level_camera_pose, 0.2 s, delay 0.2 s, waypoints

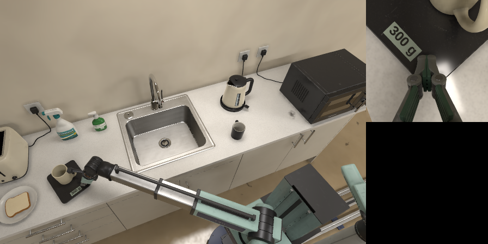R -549 1210 521, -52 86 -3, -5 0 100, 0. Base. Camera 1246, 0 79 62, 100 0 0
R363802380448586497495500600000 B500500500

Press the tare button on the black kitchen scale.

R363800380449586497495500600000 B501500500
